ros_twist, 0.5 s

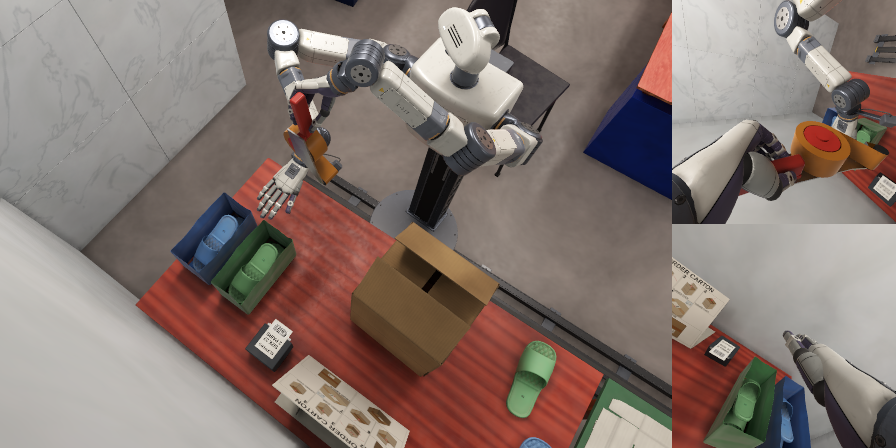R 576 -223 405, 31 1 -95, 95 1 31, 29, tips 56 104 74, 27 143 97, 5 153 102, -18 145 97, -40 123 85. L 510 -170 793, 61 5 -79, 16 97 19, 16, tips 14 -30 124, 17 -61 125, 4 -60 125, -12 -59 122, -28 -57 109. Base. Camera 974 305 1718, -30 -26 -92, -64 77 -1

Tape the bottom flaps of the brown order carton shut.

right_twist: {linear: {x: 0.000, y: 0.000, z: 0.000}, angular: {x: 0.00, y: 0.00, z: 0.00}}
right_gripper: {position: 0.030}
right_thumb: {thumb_x: 0.000, thumb_y: 0.000, thumb_z: 0.000}
right_index: {index_x: 0.000, index_y: 0.000, index_z: 0.000}
right_middle: {middle_x: 0.000, middle_y: 0.000, middle_z: 0.000}
right_ring: {ring_x: 0.000, ring_y: 0.000, ring_z: 0.000}
right_little: {little_x: 0.000, little_y: 0.000, little_z: 0.000}
left_twist: {linear: {x: 0.000, y: 0.000, z: 0.000}, angular: {x: 0.00, y: 0.00, z: 0.00}}
left_gripper: {position: 0.001}
left_thumb: {thumb_x: 0.000, thumb_y: 0.000, thumb_z: 0.000}
left_index: {index_x: 0.000, index_y: 0.000, index_z: 0.000}
left_middle: {middle_x: 0.000, middle_y: 0.000, middle_z: 0.000}
left_ring: {ring_x: 0.000, ring_y: 0.000, ring_z: 0.000}
left_little: {little_x: 0.000, little_y: 0.000, little_z: 0.000}
cmd_vel: {linear: {x: -0.009, y: 0.161}, angular: {z: -0.022}}
